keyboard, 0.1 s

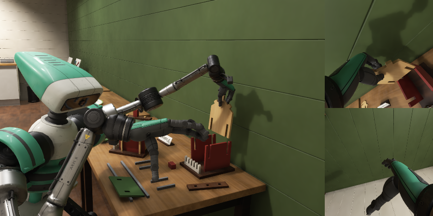R 52 263 606, 65 61 -45, 76 -48 45, 96, tips 15 -30 113, 21 123 113, 4 124 114, -12 124 111, -29 118 92. L 285 266 1262, -15 94 30, -89 0 -46, 5, tips 16 -36 124, 24 -56 126, 7 -55 126, -11 -43 56, -22 -42 51. Base. Camera 576, 0 23 97, 100 -2 0

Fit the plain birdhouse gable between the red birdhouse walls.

L> d1 f4 w2 e1 l1 x5
